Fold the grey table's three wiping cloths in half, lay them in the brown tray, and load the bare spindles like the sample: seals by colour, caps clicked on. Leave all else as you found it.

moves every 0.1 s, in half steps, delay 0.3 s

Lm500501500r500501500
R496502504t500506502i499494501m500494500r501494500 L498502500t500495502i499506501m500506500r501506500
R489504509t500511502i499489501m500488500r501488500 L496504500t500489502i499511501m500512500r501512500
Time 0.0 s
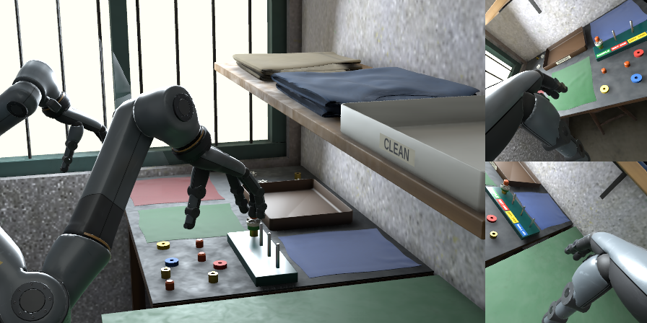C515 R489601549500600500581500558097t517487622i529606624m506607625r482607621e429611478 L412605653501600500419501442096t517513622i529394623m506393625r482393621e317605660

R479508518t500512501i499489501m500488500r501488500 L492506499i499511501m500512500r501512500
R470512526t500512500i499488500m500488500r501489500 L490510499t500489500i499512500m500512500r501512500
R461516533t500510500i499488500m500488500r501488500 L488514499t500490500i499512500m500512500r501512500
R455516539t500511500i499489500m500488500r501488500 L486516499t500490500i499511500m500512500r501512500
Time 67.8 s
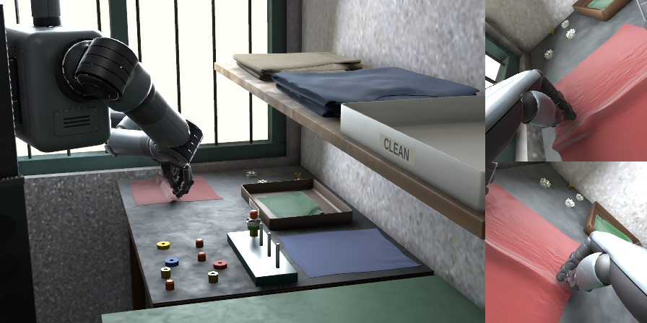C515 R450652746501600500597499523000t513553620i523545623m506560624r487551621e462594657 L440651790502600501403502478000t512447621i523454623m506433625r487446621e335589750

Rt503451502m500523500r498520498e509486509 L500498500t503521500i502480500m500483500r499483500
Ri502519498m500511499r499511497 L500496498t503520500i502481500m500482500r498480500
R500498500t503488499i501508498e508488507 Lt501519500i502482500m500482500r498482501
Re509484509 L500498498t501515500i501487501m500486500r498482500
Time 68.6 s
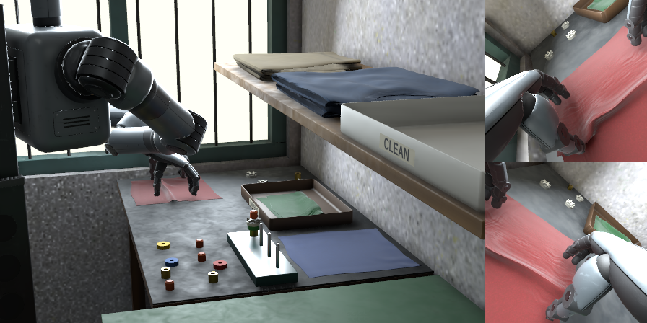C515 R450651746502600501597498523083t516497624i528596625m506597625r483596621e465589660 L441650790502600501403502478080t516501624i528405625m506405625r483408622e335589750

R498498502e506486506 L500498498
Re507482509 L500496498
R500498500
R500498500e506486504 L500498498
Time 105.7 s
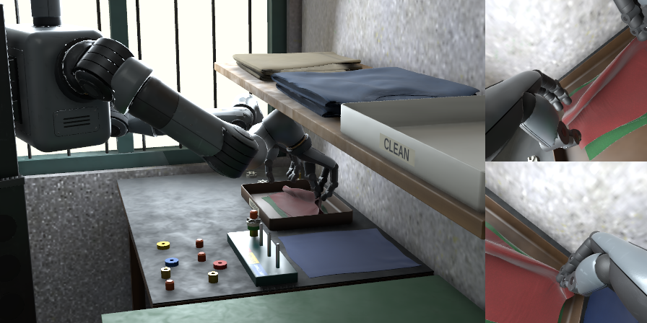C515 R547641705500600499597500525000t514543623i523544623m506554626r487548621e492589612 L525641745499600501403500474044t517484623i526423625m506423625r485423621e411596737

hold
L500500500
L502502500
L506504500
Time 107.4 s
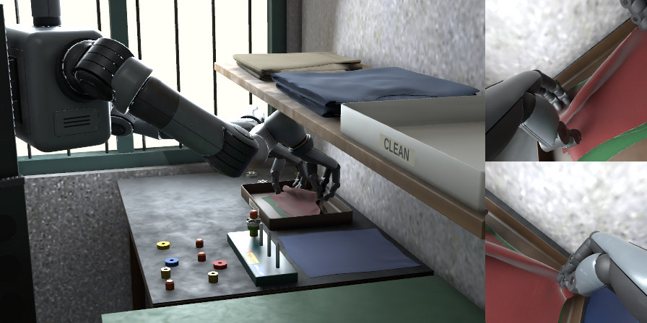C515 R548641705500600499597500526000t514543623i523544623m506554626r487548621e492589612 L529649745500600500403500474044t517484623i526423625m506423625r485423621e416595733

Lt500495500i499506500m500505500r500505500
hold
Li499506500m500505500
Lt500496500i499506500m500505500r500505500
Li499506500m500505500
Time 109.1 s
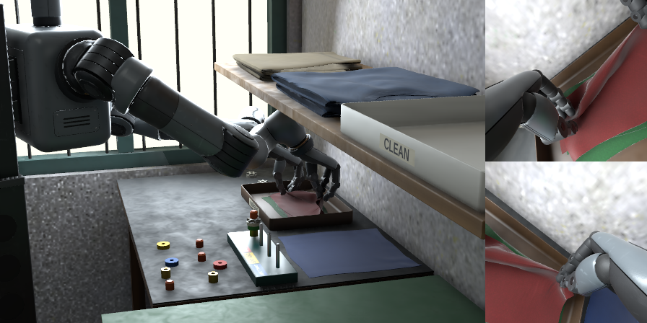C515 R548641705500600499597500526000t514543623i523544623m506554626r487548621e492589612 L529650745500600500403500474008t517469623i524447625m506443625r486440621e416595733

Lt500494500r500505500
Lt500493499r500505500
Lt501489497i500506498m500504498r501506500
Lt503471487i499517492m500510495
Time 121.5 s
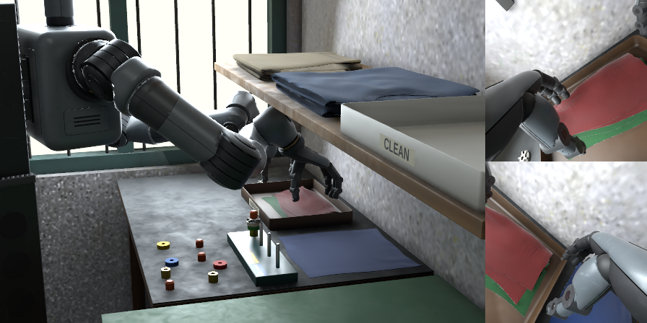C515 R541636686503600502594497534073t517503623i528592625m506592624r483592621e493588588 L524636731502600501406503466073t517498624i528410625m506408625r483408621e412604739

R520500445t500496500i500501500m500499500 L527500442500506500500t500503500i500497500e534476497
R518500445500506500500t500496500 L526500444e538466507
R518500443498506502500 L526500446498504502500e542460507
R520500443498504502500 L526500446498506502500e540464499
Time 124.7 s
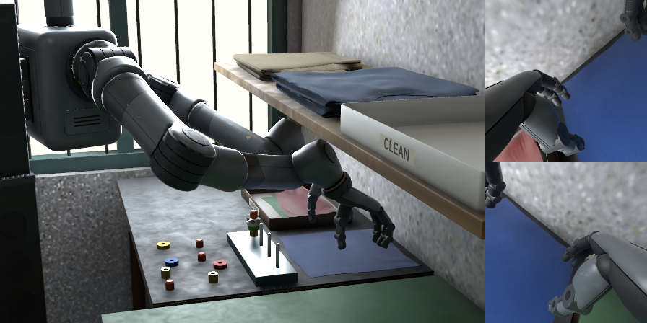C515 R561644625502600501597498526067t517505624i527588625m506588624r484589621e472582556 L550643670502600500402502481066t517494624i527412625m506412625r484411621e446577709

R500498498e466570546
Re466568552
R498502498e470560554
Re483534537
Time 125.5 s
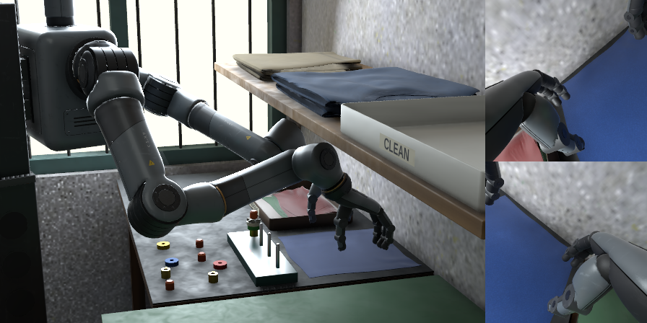C515 R561644625502600501596498526067t517505624i527588625m506588624r484589621e460606571 L550643670502600500402502481066t517494624i527412625m506412625r484411621e446577709

hold
R500504500 L500504500
R498508500 L500510500e502496498
R498516500 L498516500e502496496
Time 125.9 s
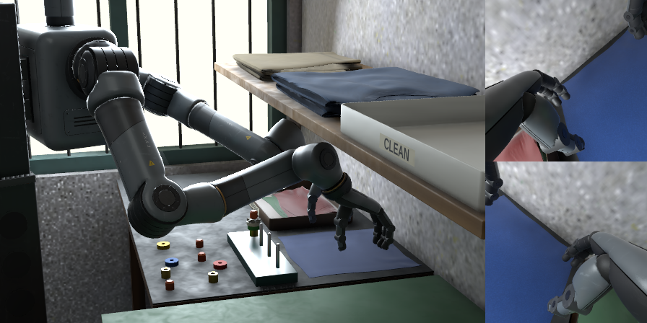C515 R561644625502600501597498526067t517505624i527588625m506588624r484589621e460606571 L550643670502600500402502481066t517494624i527412625m506412625r484411621e446577709

R496520500 L500518500e503498492
R496524498500502500500 L500524498e501500486
R496526498 L500526498e499502482
R496524498 L500522498500502500500e499502484
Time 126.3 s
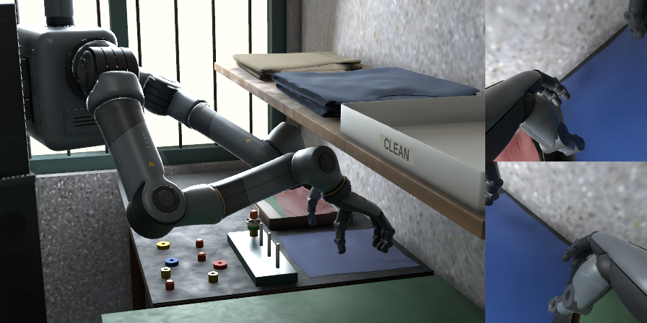C515 R561646625502600501597498526067t517505624i527588625m506588624r484589621e459606571 L550646669502600500402502481066t517494624i527412625m506412625r484411621e447577708

R496522498500502500500 L500518500e499500486
R498516500 L500514500e499500488
R498510500 L500510500e501498492
hold
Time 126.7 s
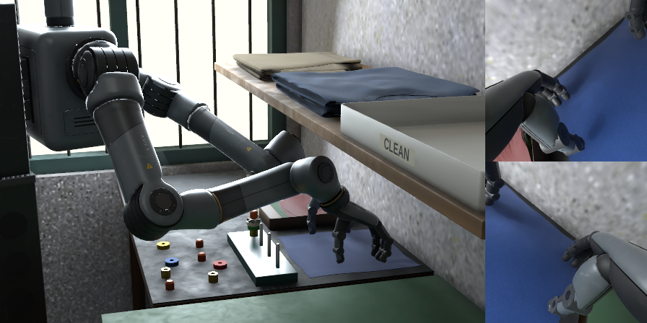C515 R560651625502600501597498525067t517505624i527588625m506588624r484589621e458608572 L550651669502600500402502482066t517494624i527412625m506412625r484411621e447577705

hold
hold
hold
R500502500 L500502500
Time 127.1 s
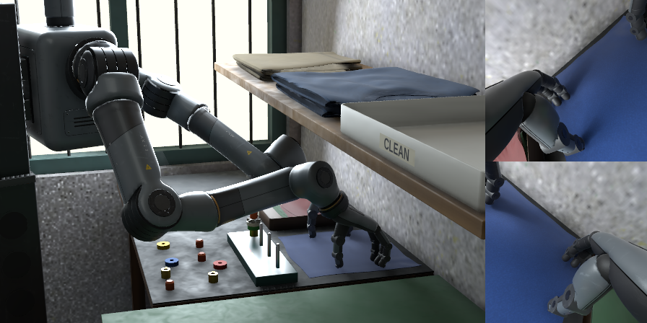C515 R560653624502600501597498524067t517505624i527588625m506588624r484589621e457608572 L550653669502600500402502482066t517495624i527412625m506412625r484411621e447577703

R500504500 L500504500
R500506500 L500504500
R500506500 L500506500
R500506500
R500508500
hold
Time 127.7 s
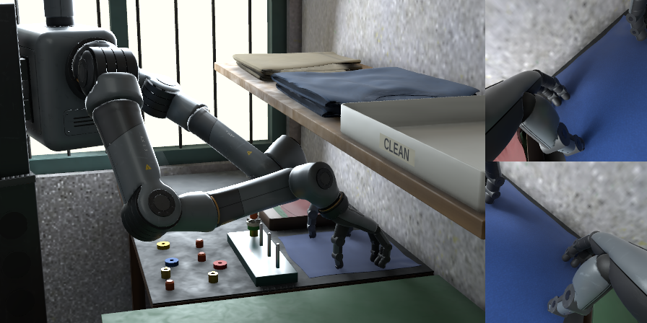C515 R560654624502600501597498524067t517505624i527588625m506588624r484589621e457608573 L550653669502600500402502482067t517495624i527412625m506412625r484411621e447577702

R500508500
hold
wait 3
R500508500498500500500
hold
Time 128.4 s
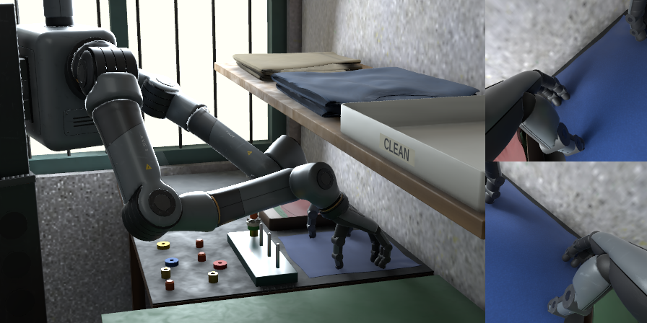C515 R560654625502600501597498524067t516505623i527588625m506588624r484589621e457608573 L550653669502600500402502482067t517495624i527412625m506412624r484411621e447577702

R500508500500500500500
Rt501501500
hold
R500508500500500500500 L500508500
hold
L500506500
Lt500501499
Rt501501501
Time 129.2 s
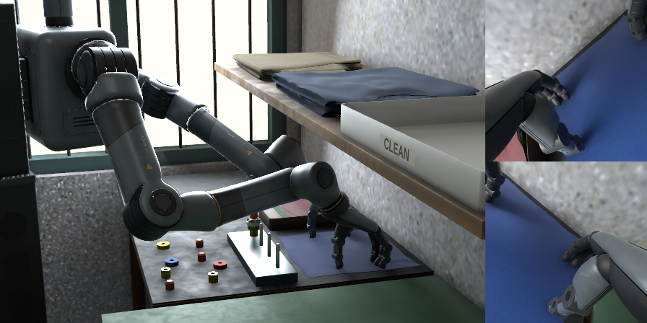C515 R560654625501600500597499524067t517505623i527588625m506588624r484589621e458608573 L550653669502600500402502482066t517494624i527412625m506411624r484411621e447577702

hold
Rm500500501
Lt500500501
R500508500500500502500t501499500 L500506500m500500501
Rt501505500i500496500m500498500r501494500
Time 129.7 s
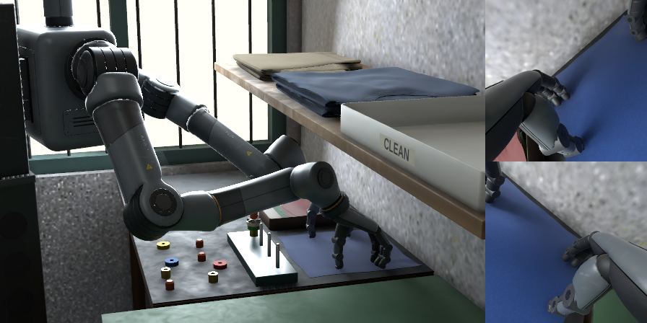C515 R560654625501600500597499524067t517505624i527588625m506588624r484589621e458608573 L550653669502600500402502482067t517495623i527412625m506412624r484411621e447577702

R500508500500500502500t501513499i499492500m500496499 L500508500
Rt501521498i499488499m500493499
Rt501517499i499491500r500496500 L500506500
Rt500511499i499493500m500493500r501493500
Rt500505499i500495500m500494500r501491500 L500508500
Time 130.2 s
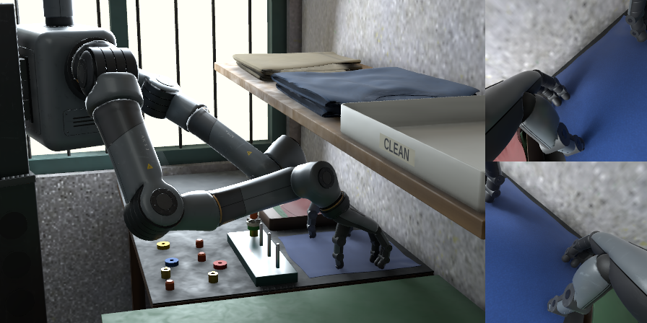C515 R560654625500600500597500524063t517507624i527584625m506588625r484584621e458608573 L550653669502600500402502482067t517495624i527412625m506412625r484411621e447577702

Rt500501500m500494501r501492500
Rt500499500m500496500r501494500
Ri500496500m500497500r500496500
Rt500498500r500497500
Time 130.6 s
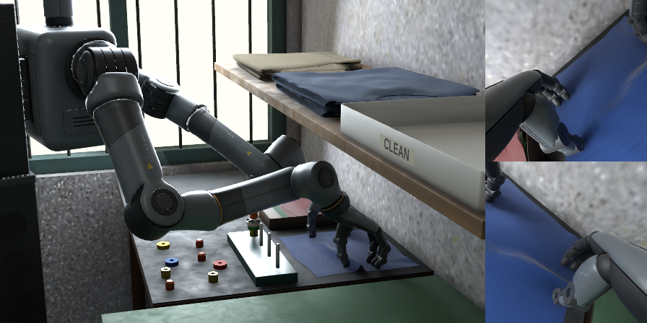C515 R560654625500600500597500524041t517521623i526578625m506578624r485576621e458608573 L550653669502600500402502482067t517495624i527412625m506412625r484411621e447577702

Rr500498500 Lm500500499
Rm500498500r500498500
Rt500508499i499491499m500496500 Lt500496500i500505500m500505500r500505500
Rt502525494i499482496m500492498 L500506500
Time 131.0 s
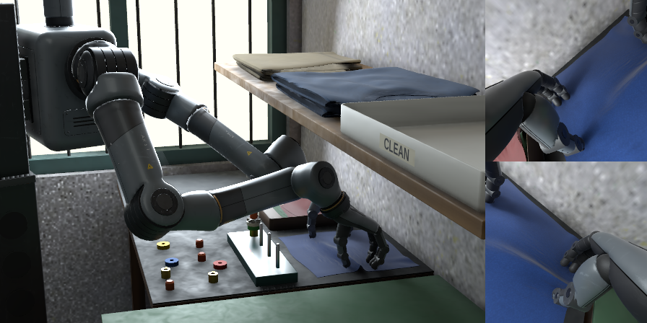C515 R560654625500600500597500524040t517520623i526576625m506575624r485570621e458608573 L550653669502600500402502482067t517495624i527412625m506412625r484411621e447577702

Rt504540485i498473492m500487496r500499500 Lt500496500i500505500r500505500
Rt505539481i498472490m500485495r500497500 Lt500495500i500505500m500505500r500505500
R500504500t503526486i498482493m500487496r501494500 Li500505500m500505500r500505500
R502504500t503521489i498482493m500490498r501493500 Li500505500m500505500r500505500
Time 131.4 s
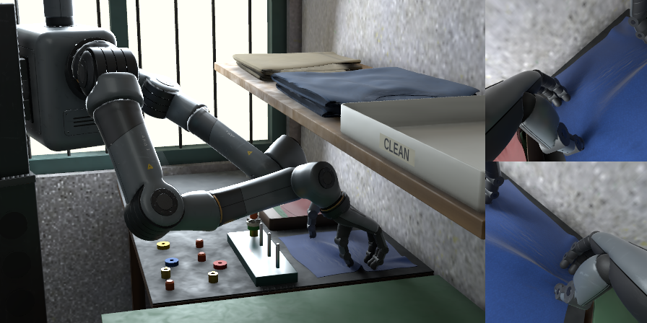C515 R560654625500600500597500524018t518534620i525566623m506570623r485569621e458608573 L550653669502600500402502482063t517494624i527416625m506413625r484415621e447577702

Rt504521489i498480493m500489498r501494500 Li500505500m500505500r500505500
Rt504522487i498479492m500488497r500495500 Lt501495500i500505500m500505500r500505500
R500508498t504524486i498477491m500487496r500495500 Li500505500m500505500r500505500
Rt504526484i498476489m500486495r500495500 Lt501495500i500505500m500505500r500505500
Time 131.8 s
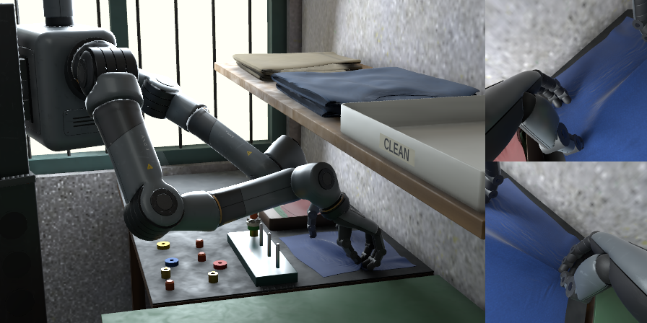C515 R560655625500600500597500524000t518548617i525559622m506562622r486562621e458608573 L550653669502600500402502482058t516493624i526422625m506416625r485422621e447577702

Ri498476489r500495500 Lt500494500i500505500m500505500r500505500
Rt505528482i498475488m500486494r500496500 Lt500494500i500505500m500505500r500505500
Rm500486494r500497500 L500508502t500494500i500505500m500505500r500505500
Rt505529482i498474488m500486494r500498500 Lt500494500i500505500m500506500r500505500
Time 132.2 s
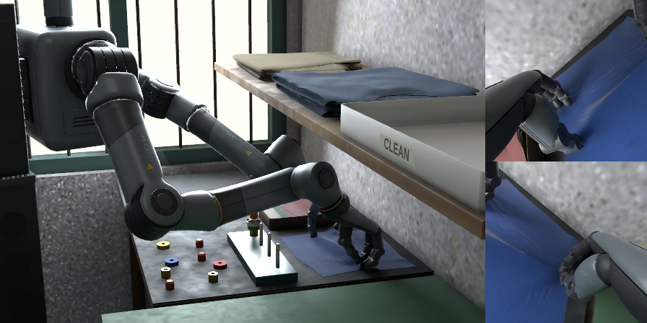C515 R560654625500600500597500524000t518547618i524558623m506559624r487556621e458608573 L550653669502600500402502482052t517491623i526428625m506418625r485428621e447577702

R498508498t505530481i498474487m500486494r500498500 Lt500498500i500505500m500501500r500505500
Ri498473487m500486494r500498500 L500506502i500505500r500505500
R500510498t505531479m500486493r500498500 Li500505500r500505500
Rt505532479i498472486m500486493r500498500 Li500505500r500505500
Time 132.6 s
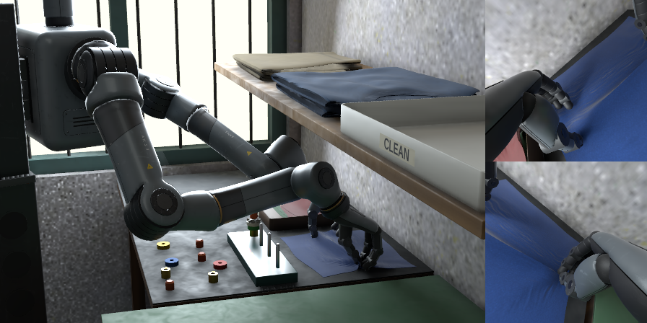C515 R560654625500600500597500524000t519547619i524557624m506556624r487553621e458608573 L550653669502600500402502483047t516490624i525434625m506419625r486434621e447577702

Rm500486493 Li499505500r500505500
R498508498m500486493 Li499506500r500505500
Rt505533478i498472485m500486493r500499500 L500508502i499507499r500505500
Rm500486493 Lt501490499i499506498m500503499r500495500
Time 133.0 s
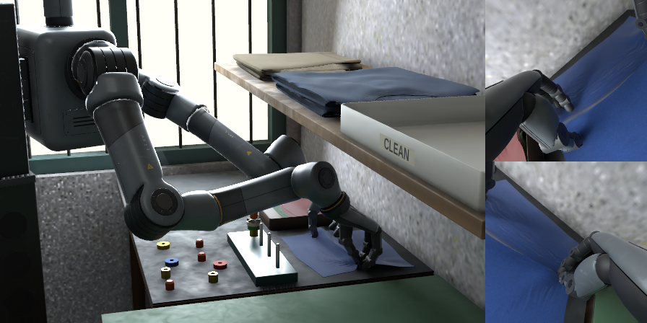C515 R560654625500600500597500524000t519547619i524556624m506555624r487551621e458608573 L550653669502600500402502482045t516489624i525438625m506418625r486439621e447577702

Ri498474486r500498500 Lt502470495i499516493m500509498r499494500
Rt506530480r500499500 L496506500t504454486i498525488m500514497r500495500
Ri498473486 L500506502t506451480i498526486m500515496r500501500
Lt505465483i498521490m500514497r500505500
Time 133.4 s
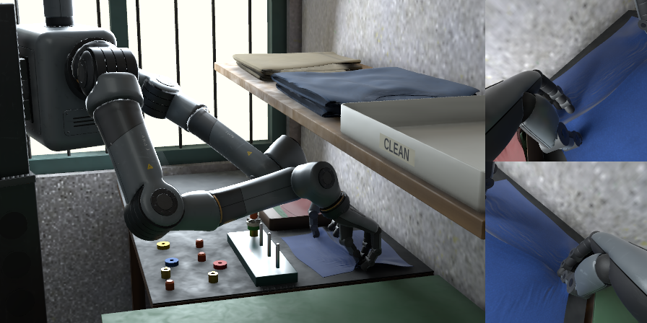C515 R560654625500600500597500524000t518550618i524554624m506553624r487550621e458608573 L550653669503600500402503482038t517485623i524442625m506420624r486441621e447577702

Lt506466482i498524489m500510498r501507500
Ri498472485m500486493r500499500 L500504500t507467482i498527487m500507499r501507500
Rt506530479 Lt508466481i498528485m500506499r501507500
L500508502t508465480m500506499r501507500
